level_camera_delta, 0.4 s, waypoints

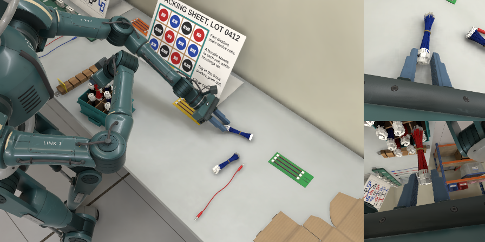R -284 904 896, -58 71 41, -57 0 -82, 24. L 157 1107 856, 73 57 -37, -45 0 -90, 24. Base. Camera 1132, 0 78 62, 100 0 0

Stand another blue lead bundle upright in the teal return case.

R500560500500500500490 L499502500499499499490 B500500500
